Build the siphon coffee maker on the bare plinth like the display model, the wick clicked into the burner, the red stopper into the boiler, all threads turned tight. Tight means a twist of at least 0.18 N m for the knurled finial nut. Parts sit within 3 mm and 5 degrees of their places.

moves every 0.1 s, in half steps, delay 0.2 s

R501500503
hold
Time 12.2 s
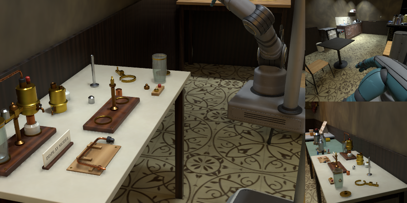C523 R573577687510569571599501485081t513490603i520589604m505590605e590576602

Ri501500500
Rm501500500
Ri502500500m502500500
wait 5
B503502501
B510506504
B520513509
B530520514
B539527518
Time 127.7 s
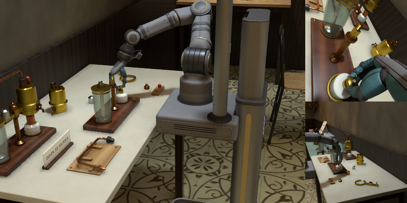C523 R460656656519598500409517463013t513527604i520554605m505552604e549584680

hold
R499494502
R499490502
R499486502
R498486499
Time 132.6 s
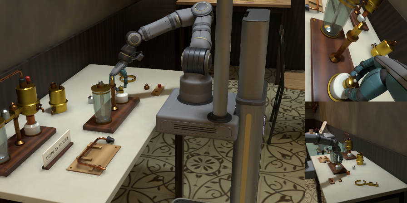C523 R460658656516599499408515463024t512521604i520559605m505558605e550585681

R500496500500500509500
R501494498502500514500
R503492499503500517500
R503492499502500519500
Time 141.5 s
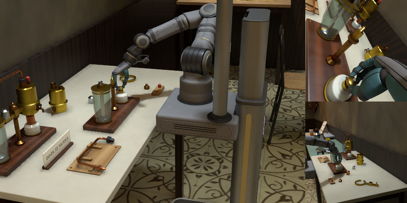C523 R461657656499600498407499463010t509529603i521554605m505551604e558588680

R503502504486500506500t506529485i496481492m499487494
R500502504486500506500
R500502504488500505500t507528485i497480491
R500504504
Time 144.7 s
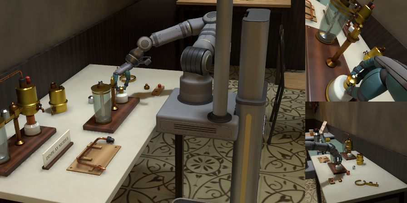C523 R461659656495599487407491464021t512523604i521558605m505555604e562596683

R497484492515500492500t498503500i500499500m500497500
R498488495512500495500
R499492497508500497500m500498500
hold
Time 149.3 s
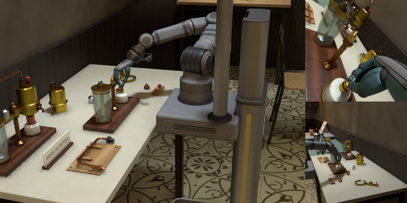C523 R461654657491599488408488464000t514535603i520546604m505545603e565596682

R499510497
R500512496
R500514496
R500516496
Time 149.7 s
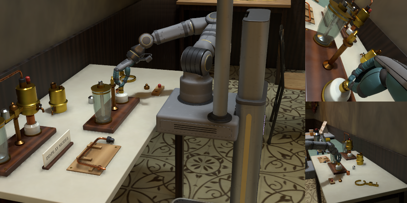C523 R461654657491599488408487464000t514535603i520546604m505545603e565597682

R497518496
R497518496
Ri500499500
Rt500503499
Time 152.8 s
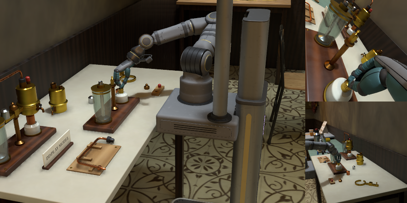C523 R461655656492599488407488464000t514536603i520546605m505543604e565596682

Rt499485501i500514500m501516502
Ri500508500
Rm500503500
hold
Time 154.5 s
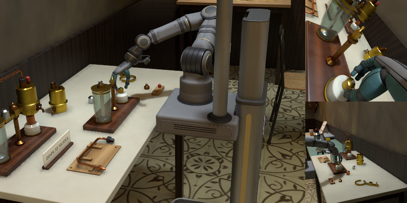C523 R461657656498600497407497463030t512518604i520560605m505561605e560590680

hold
hold
Rt500506500i500495500m500495500
Rt500511500i500489500m500490500
Rt500506500m500489500
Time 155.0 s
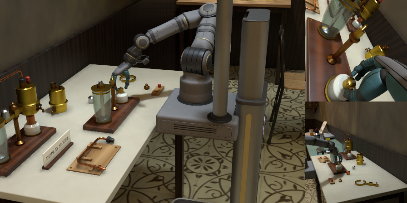C523 R461658656500600499407500463028t512519604i520560605m505560605e558587679

Rt500504500i499495500m500496500
Rm500501500
Rt501509498i499497499m500499499
Rt502515495i499493498m500495498
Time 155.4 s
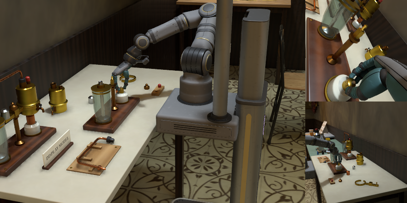C523 R461658656500600499407500463016t512524605i520553606m505553605e558587679

Rt502513496
R498500499t502513496i499492498m500494498
R498498499502500501500
R496498498
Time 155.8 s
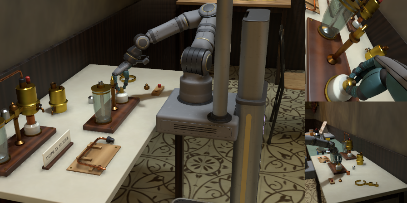C523 R461658656500600499407500463014t512527604i521553606m505553605e558587679

R498496499m500494498
hold
Ri498492497
Rt502514495
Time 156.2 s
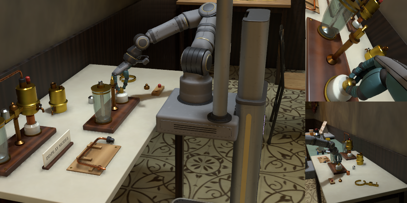C523 R461657656500600500407500463013t512526604i521552606m506553605e558586679

Rm499493497
Rt502515495
Ri498491497
hold
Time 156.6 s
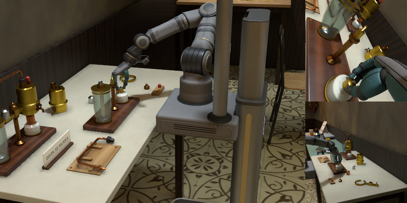C523 R461657656500600500407500463013t512527604i520552606m505553605e558586679

Rt502515495
R498502499t502516495m500493497
R498504499
hold
R500502500t502517494i499490497
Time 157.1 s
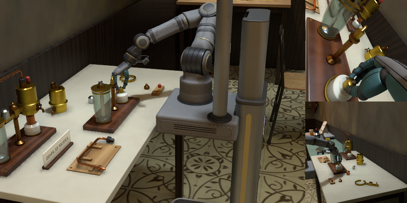C523 R461657656500600500407500463013t512527604i520552606m505552605e558586679

hold
hold
hold
hold
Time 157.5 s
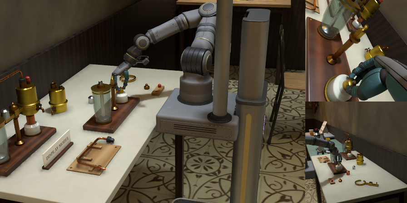C523 R461658656499600500407500463013t512527604i521552606m505552605e557586679

hold
R500502500
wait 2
Rt502513496i498493498m500494498
R500502500t501504499i499498499m500498499
Rt500499500i500501500m500501500
Rt500499500i500501500m500501500
R500500500t500498500i500502500m500502500
R500496500t500498500i500502500m500502500
R500482500t500494500i500507500m500506500
R499468502t501489500i500511500m500513500
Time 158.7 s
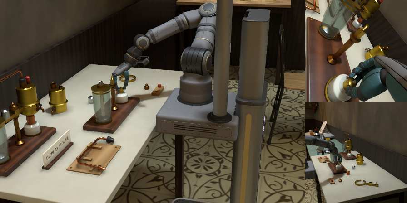C523 R461658655500600500407500463017t512525604i521554606m505554605e557586679

R491458509496504498500t501485500i499515500m500516500
R482458522491510496500t501487500i499512500m500512500
R461466552483520494500
R446476582477528493500e464534531
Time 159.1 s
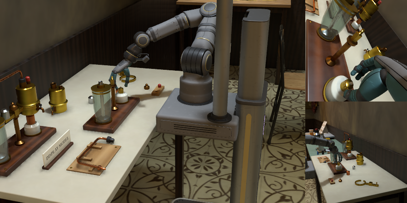C523 R460653656500600499407500464042t512513605i521567606m505568605e558586679

R435490608470534494500e455544538
R439500619468538493500e455550538
R451510616467540495500
R466516610466540497500
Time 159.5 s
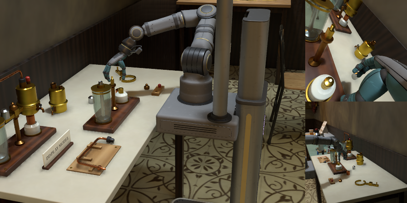C523 R454650666503599489403500476052t513507604i520571606m505572605e554590682

R487524598467540499500
R503530589466538501500
R523536571468538502500
R539542557467538504500
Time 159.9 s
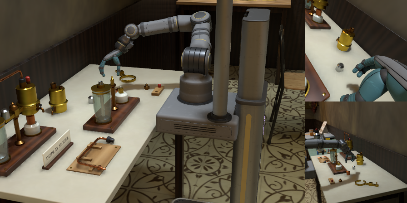C523 R447651683501595469400500497052t513507604i520571606m505572605e549598687

R548548537469538505500
R553554519471534505500
R542552505478528505500
R529546496484520505500e539536493
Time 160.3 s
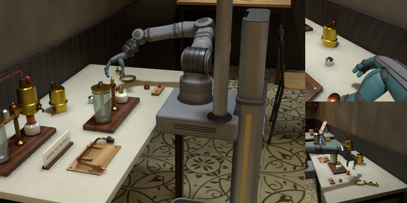C523 R451657693491588453402500518052t513507604i520571606m505572605e555604688

R514530494
hold
hold
hold
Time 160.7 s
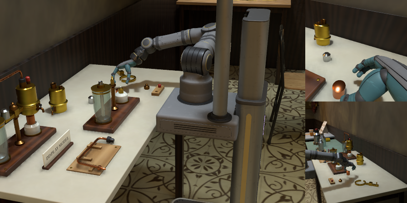C523 R457665693482582446405500531052t513507604i520571606m505572605e562610686

R497500501498500499500
hold
hold
R500500500
R498506495
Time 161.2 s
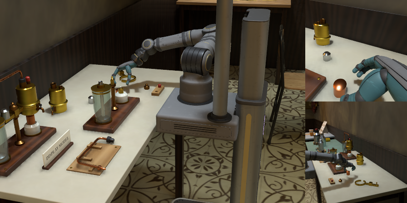C523 R457665693482582445405500532052t513507604i520571606m505572605e563610686

R495518487
R492530476503500499500
R488538470
R488538470
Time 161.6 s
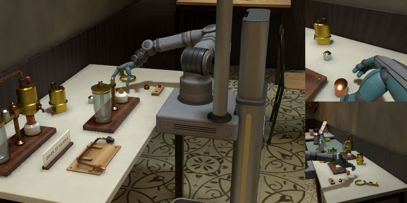C523 R457668691482582445405500532052t513507604i520571606m505572605e562611687

R489536472
R492526480
hold
hold
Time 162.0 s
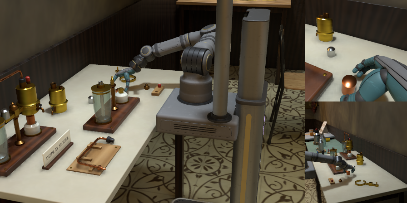C523 R455673687482582446405500532052t513507604i520571606m505572605e561611687

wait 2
Rt500506500i500496499m500494500
Rt500512500i500490499m500489500
Rt500512500i500489500m500488500
Rt500511500i500488500m500488500
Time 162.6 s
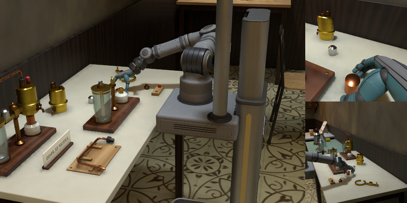C523 R455674686482582446405500532047t513509605i520569605m505569605e560611687

Rt500504500i500495500m500498500
Rt500504499m500498499
Rt501510497i499497499m500496498
Rt501517495i499493498m500492497
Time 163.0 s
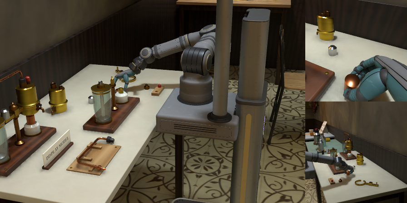C523 R455674686482582446405500532027t513519605i520559605m505559605e560611687

R498494499t501515496
R498482499t501515496i499491498m500491497
R500462496
R503438486m500491498
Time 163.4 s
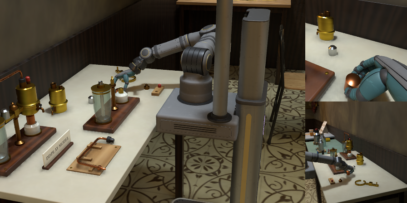C523 R455674686482582446405500532024t513522604i520558605m505558605e560611687

R505416467m500492498
R509400442
R514398418e530422461
R518408395501500498500e532418453
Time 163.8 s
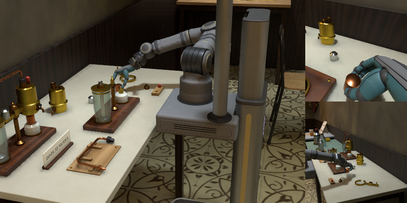C523 R455666684482582446405500532023t513522604i520558605m505558605e562606686

R521428385503500499500
R520450387
R518476406503500499500
R512500430
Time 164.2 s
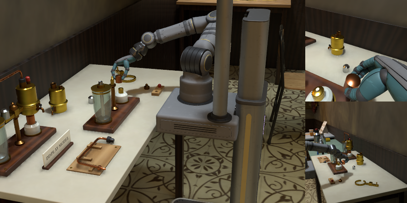C523 R458651670482583447405500532023t513522604i520557605m505558605e567593679

R508512457
R502512479500498500500
hold
hold
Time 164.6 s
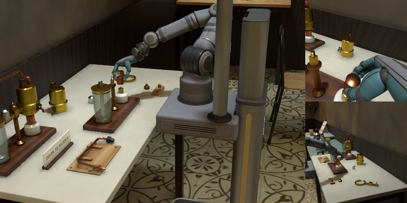C523 R461649657482584448405500532023t513522604i520557605m505558605e568584673

hold
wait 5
R499500502503500499500
R497502501507500499500
R498502499510500498500
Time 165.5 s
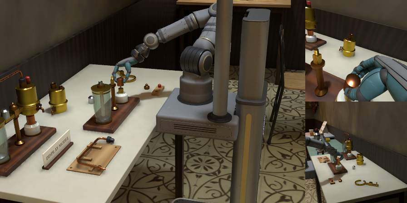C523 R461650656483584448405500531023t513522604i520557605m505558605e568584673

R498504499512500499500
R498508499510500498500
R500512500
R498518499
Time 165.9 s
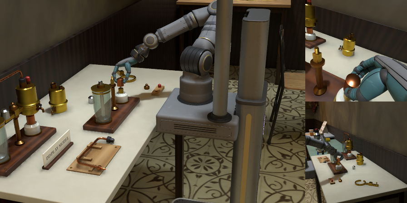C523 R460650656483586453405499531023t513522604i520557605m505558605e566581671

R500524500503500499500
R500528500
R500530500
R498528499
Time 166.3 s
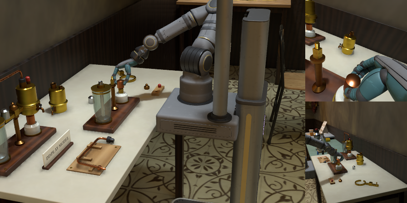C523 R461653656484587454405499531023t513522604i520557605m505558605e564580671

R499526502
R499518502
R499510502
hold
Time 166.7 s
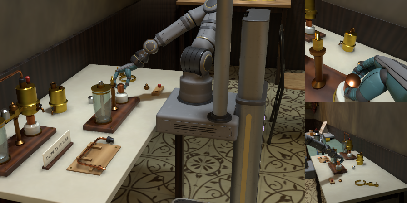C523 R461658656484588455405498531023t513522604i520557605m505558605e561579673

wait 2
R498502499t500508498i499496499m500496498
Rt499500500i500499500m500499500
Rt500499500i500501500m500501500
Rt500499500i500502500m500502500
R497500501t500499500i500503500m500503500
R499496502t500498500i500503500m500503500
